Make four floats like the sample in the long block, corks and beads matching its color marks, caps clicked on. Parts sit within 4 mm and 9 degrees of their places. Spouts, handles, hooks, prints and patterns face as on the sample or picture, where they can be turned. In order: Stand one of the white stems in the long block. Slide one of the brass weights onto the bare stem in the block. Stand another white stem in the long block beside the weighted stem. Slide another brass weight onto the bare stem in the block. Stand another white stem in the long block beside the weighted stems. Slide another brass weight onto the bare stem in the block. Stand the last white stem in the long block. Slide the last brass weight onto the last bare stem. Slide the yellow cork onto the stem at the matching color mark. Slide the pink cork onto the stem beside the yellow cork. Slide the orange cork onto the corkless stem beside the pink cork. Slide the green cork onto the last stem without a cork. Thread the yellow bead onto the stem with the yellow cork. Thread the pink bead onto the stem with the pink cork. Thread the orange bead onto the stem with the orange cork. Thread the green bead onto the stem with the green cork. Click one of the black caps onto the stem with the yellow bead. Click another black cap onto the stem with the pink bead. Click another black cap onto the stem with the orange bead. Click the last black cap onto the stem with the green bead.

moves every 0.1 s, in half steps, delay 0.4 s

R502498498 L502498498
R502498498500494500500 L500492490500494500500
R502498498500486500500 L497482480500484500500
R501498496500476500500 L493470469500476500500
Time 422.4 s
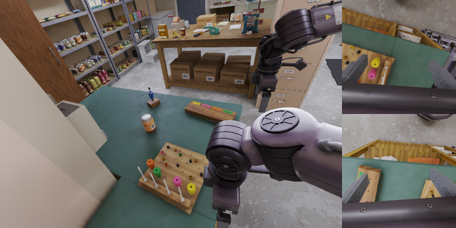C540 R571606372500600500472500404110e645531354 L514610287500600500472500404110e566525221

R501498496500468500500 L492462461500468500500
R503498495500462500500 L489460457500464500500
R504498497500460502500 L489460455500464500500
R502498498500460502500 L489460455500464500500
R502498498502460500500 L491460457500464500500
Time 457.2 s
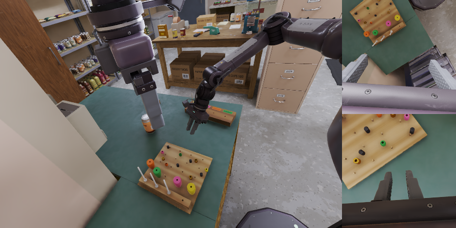C540 R497648379457587476450500586024e592552411 L480545307500600500539500408110e540478247

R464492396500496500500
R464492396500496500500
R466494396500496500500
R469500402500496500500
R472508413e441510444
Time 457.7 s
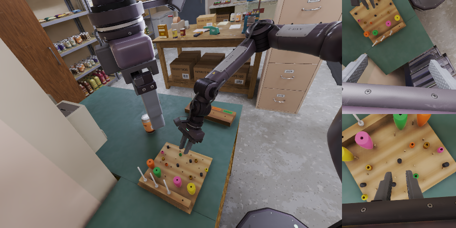C540 R487646350458587474446499584024e575554404 L480545307500600500539500408110e540478247

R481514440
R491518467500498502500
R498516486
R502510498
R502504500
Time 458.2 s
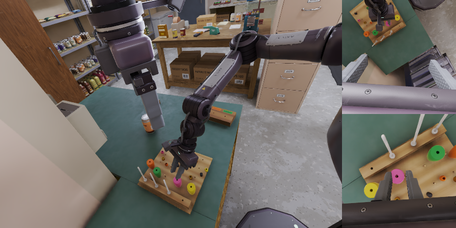C540 R478647323459587472443500582024e557557390 L480545307500600500539500408110e541478247

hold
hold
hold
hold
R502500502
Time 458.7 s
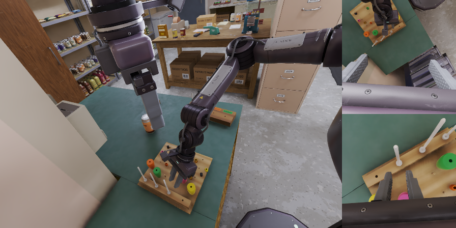C540 R476650319459587472443499582024e554559386 L480545307500600500539500408110e540478247

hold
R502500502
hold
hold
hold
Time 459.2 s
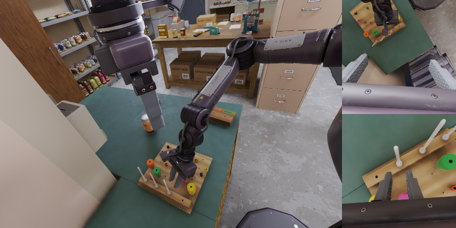C540 R476650319459587472443499582024e554559386 L480545306500600500539500408110e540478247

R493510491
R481522485500500498500
R477526481
R475522482
R483514484
R491506491
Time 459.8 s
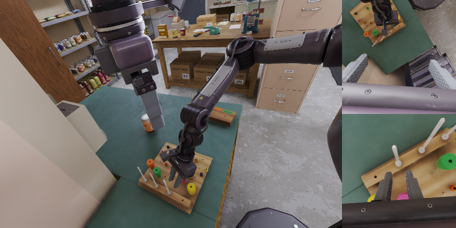C540 R475651319459587472443499582024e554560386 L480545307500600500539500408110e540478247

hold
hold
R502498500500500500476
hold
hold
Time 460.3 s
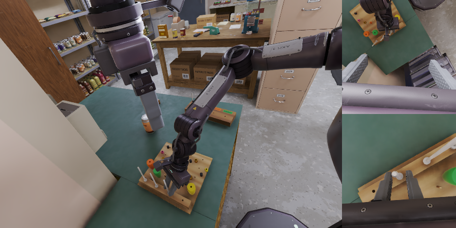C540 R469657314460587472443500582024e549563379 L480545306500600500539500408110e540478247

hold
hold
hold
hold
hold
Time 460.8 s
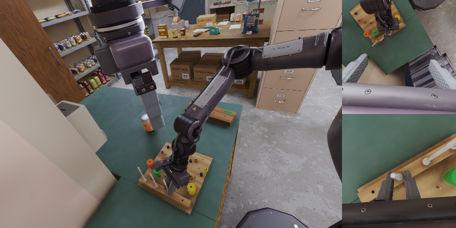C540 R469657314460587472443500582011e549563378 L480545306500600500539500408110e540478247

R502478500
R502456500
R505438505
R511430517
R523436543
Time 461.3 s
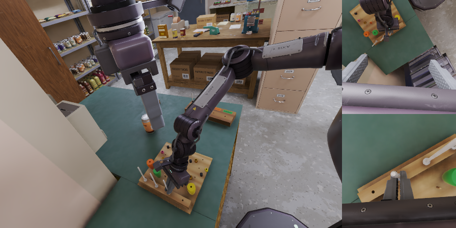C540 R469657314460587472443500582004e549563378 L480545306500600500539500408110e540478247

R537452567
R544470586
R547488596
R550500598
R549504596
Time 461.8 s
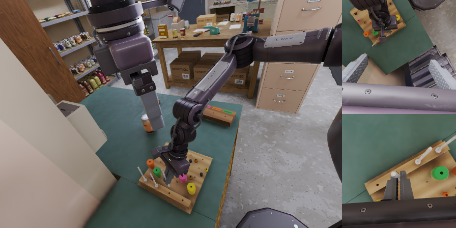C540 R472642319460587472443500582004e553555386 L480545306500600500539500408110e540478247

R549506596e571492542
R549508596500500500500e566490534
R547508596
R549508596
R548506598
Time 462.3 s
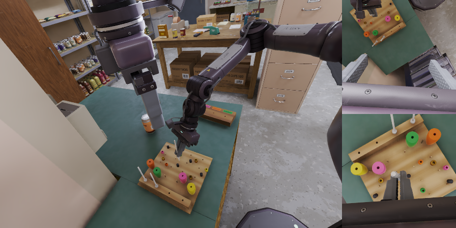C540 R484638346459587472443500582004e572551402 L480545307500600500539500408110e540478247

R548506598
R547506596
R549508594
R549508596
R547506596e531496503
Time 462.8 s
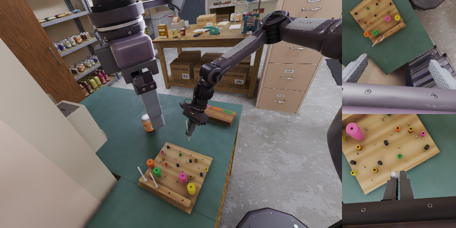C540 R497641373459587471443500582004e592550411 L480545307500600500539500408110e541478247

R547506596e523494503
R547506596e518496499
R549508596e512500498
R547506594
R546506590
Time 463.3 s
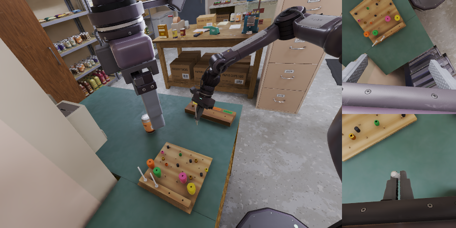C540 R510643401459587471443500582004e607549413 L480545307500600500539500408110e540478247

R543504580
R532502560
R520502537
R511500521
R507498509
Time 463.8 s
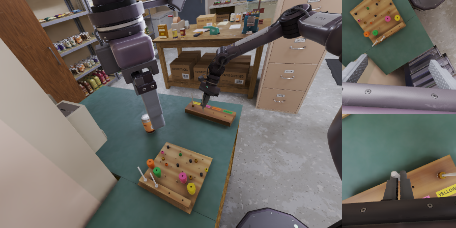C540 R523645428459587471443500582004e611549413 L480545307500600500539500408110e540478247

R504498501
R502498498
hold
hold
hold
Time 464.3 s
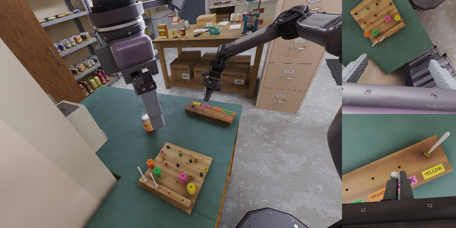C540 R528646439459587472443500582004e609549413 L480545307500600500539500408110e540478246

hold
R501496494
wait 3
R490500489500500502500
R479500481
R477502481
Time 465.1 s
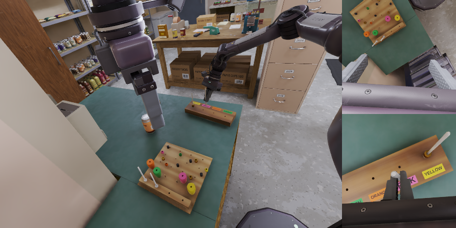C540 R528646439459587472443500582004e609549413 L480545307500600500539500408110e540478246

R481502485
R490504489
R499508494498500500500
R502510498
R502512498
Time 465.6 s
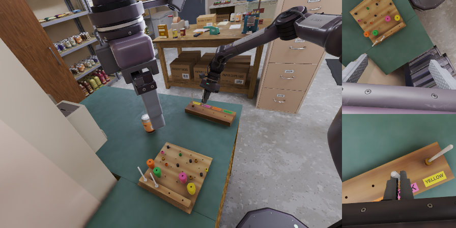C540 R524647436459587472443500582004e608550413 L480545307500600500539500408110e540478246

R502522498
R502530498
R501524496
R501516496502500500513
hold
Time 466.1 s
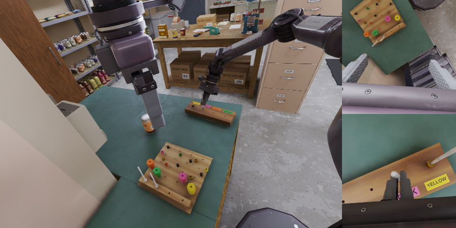C540 R523651435459586471443500582004e606551413 L480545307500600500539500408110e540478246

R502500498
hold
hold
hold
R506478501
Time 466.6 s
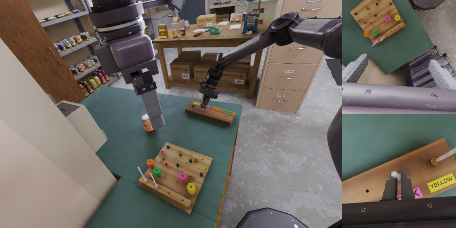C540 R523656435459586471443500582014e604554412 L480545307500600500539500408110e540478246

R513454504500500502509
R520430509
R524412510
R519404505
R511412494
R492436477 L499500496
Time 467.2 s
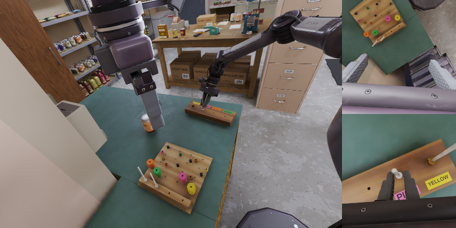C540 R524651436458586471443500582017e606552413 L480545307500600500539500408110e540478246

R473462460500498498500
R454490440e476490502
R440510428500498500500
R435520423500498500500
R437524421500496500500
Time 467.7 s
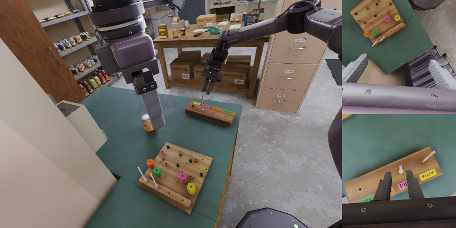C540 R527629436458586472443499582026e616545413 L481545307500600500539500408110e540478247

R437526421
R435526421
R435526421500498500500
R435524421
R437526423500498502500
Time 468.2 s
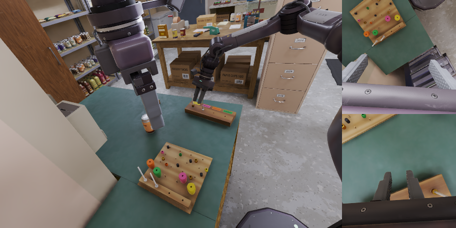C540 R511632418460587470441500580026e607545413 L480545307500600500539500408110e540478247

R437526423500498502500
R437524423500498500500e423512473
R435524421500498500500
R435524423502498502500
R437526423502498502500
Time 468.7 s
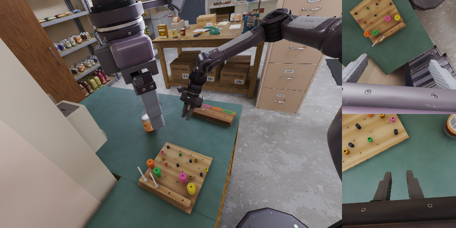C540 R493640396460586469439500579026e591549410 L480545307500600500539500408110e540478247

R437526423500498500500
R440530424500498500500
R445534432
R455536444500498502500
R472530462
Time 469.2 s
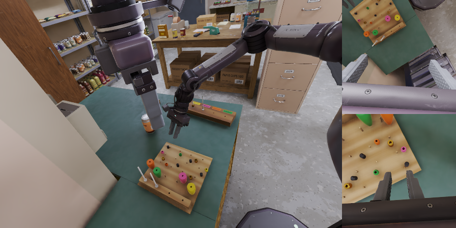C540 R475648375461587469437500578026e571554401 L480545307500600500539500408110e540478247

R487524480
R497516492
R502510498
hold
hold
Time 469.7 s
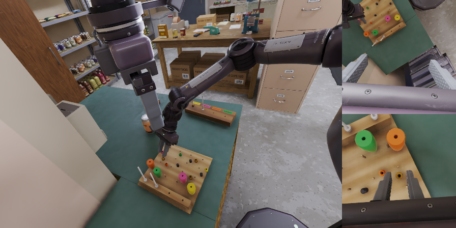C540 R461658358461586468436500577026e556562388 L480545306500600500539500408110e540478247

hold
R502508498
R504520497
R504522497502500498500
R502518500
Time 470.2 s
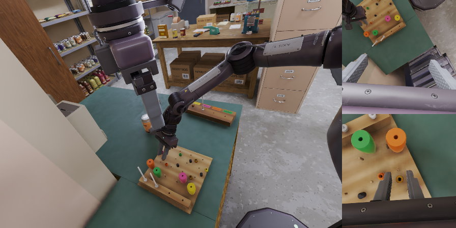C540 R460660358461586468436500577026e554564386 L480545307500600500539500408110e540478247

R502512500
R504506499
hold
hold
R502500498500500500474
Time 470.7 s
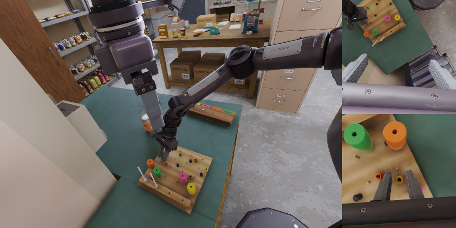C540 R460665358462587468436500577026e553566383 L480545307500600500539500408110e540478247

R502500498
hold
hold
hold
hold
hold
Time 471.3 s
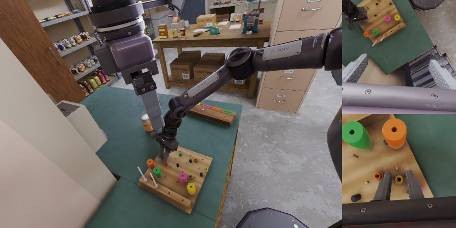C540 R460666358462587468436500577026e553567382 L480545307500600500539500408110e540478247

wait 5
R504498499
hold
R504498499
hold
hold
R509480505
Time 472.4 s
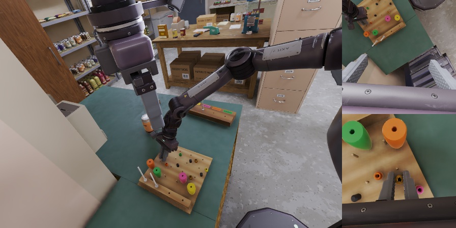C540 R460666358462587468436500577014e553567382 L480545307500600500539500408110e540478247

R516462514
R532452536
R551452553
R561454565
R564458571
R564464571
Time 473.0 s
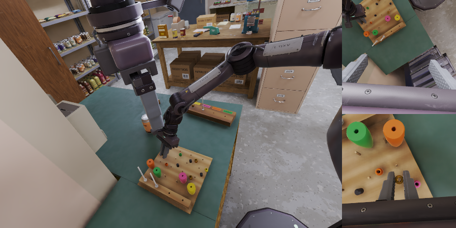C540 R462661360462587468436500577014e555564386 L480545306500600500539500408110e540478247

R564466571
R566468571
R566468571
R564466571
R564466571
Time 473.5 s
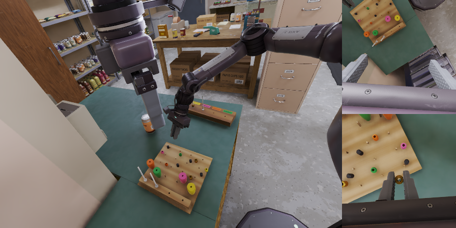C540 R479650380462587468436500577014e572555402 L480545307500600500539500408110e540478247

R564468571
R563468569
R563466569
R566466571
R566468571e535480503
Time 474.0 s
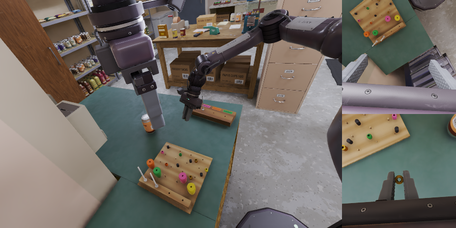C540 R496641401462587468436500577014e590549410 L480545307500600500539500408110e540478247

R564468571
R562466571
R563470569500500500500
R554476560
R542484548
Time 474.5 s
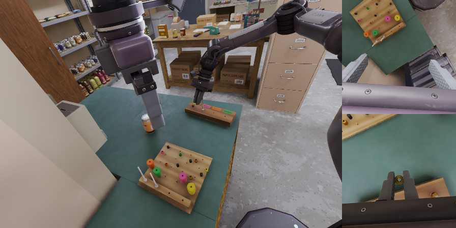C540 R514633421462587468436500577014e605544413 L480545307500600500539500408110e540478247

R520496527
R503506508
R495508495
R495504493
R499500494
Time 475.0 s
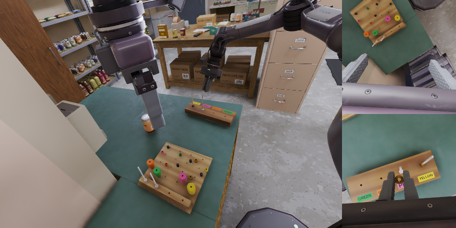C540 R528627439461587468436500577014e611542413 L480545307500600500539500408110e540478247

hold
hold
hold
hold
hold
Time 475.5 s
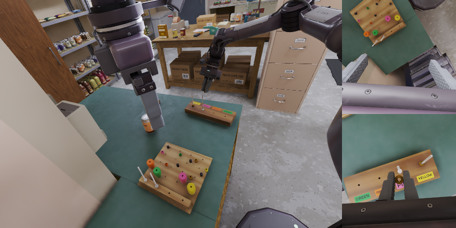C540 R527629439462587468436500577014e610543413 L480545307500600500539500408110e540478246

R499498496
hold
hold
R501496496
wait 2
R490498487
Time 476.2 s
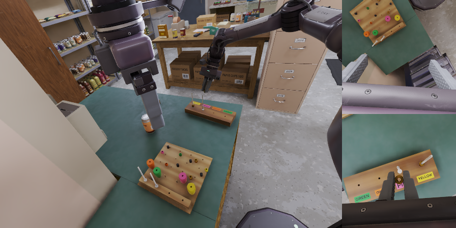C540 R526629439462587468436500577014e610543413 L480545307500600500539500408110e540478247

R481500479
R480502477
R485504480
R494506489
R499506494
R502506498
R502512498
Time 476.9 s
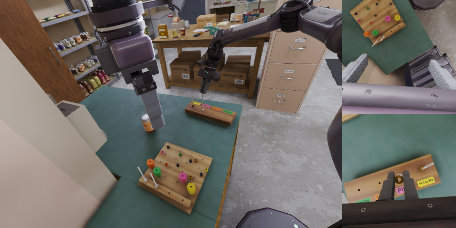C540 R523629436462587468436500577014e608543413 L480545307500600500539500408110e540478247

R502530498
R501550496
R501568496
R502576498
R502572498
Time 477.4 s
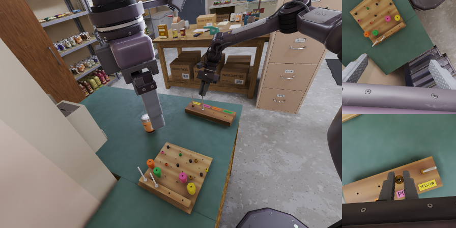C540 R522632434462587468436500577014e607544413 L480545307500600500539500408110e540478247

R502562498
R502540498
R502520498500500500510
R502506498
hold
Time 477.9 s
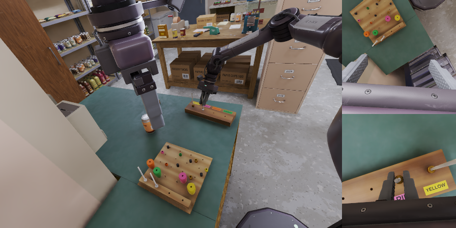C540 R522651434462587468436500577014e602551412 L480545307500600500539500408110e540478247

hold
hold
R501498496
hold
hold
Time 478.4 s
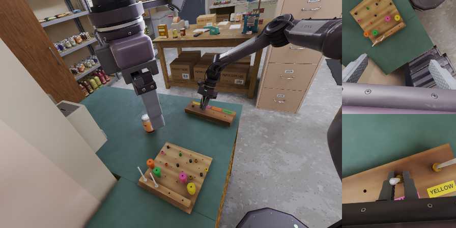C540 R522657435462587468436500577014e599554412 L480545307500600500539500408110e540478246

hold
R509478503
R518456511
R527432518
R534414521
R533406519
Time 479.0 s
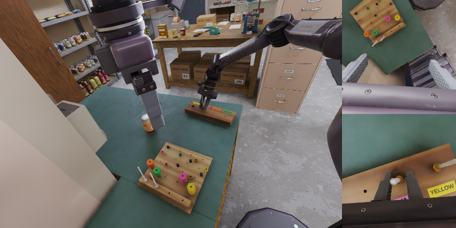C540 R522657434462587467436500577024e599554412 L480545307500600500539500408110e540478247

R528408510
R511428490
R491450465
R470474438
R455494420
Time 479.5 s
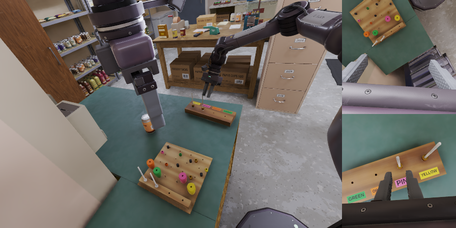C540 R529636440461587468436500577024e608546413 L480545307500600500539500408110e540478246

R449506409e488500502
R447510407e478498501
R445512407500500502500e470498501
R447514407
R445512407
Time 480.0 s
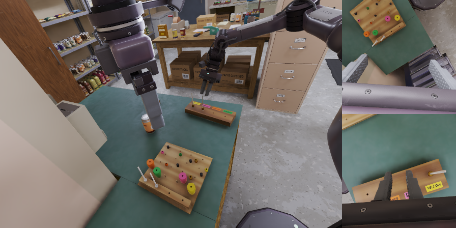C540 R523628426462587468436500577024e614543413 L480545307500600500539500408110e540478247

R445512407
R447512407
R447512409
R445512409
R447512407e429504483
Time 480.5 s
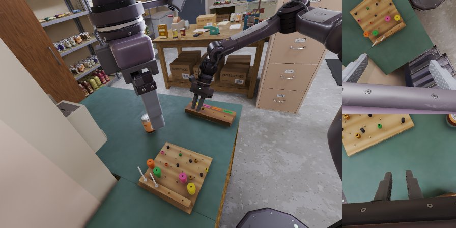C540 R507632401462587468436500577024e606544413 L480545307500600500539500408110e540478247

R447512407
R445512409
R447514409
R445512409
R447512409
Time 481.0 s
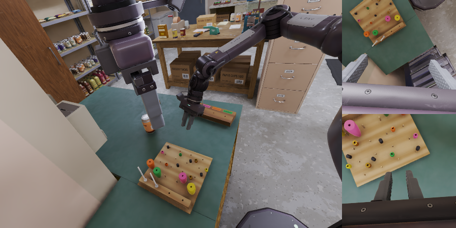C540 R492636376462587468436500577024e590545410 L480545307500600500539500408110e540478247

R447512409
R447514409
R447516409
R453522418
R461526431e446522440
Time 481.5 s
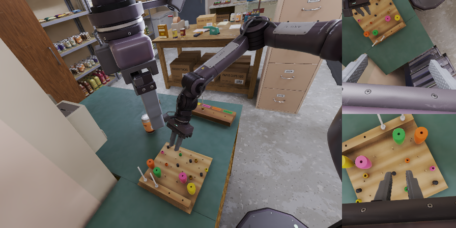C540 R477640351462587468436500577024e570549401 L480545307500600500539500408110e540478247

R475526453500500502500e462516453
R488522476
R496516490
R500510498
R502504500
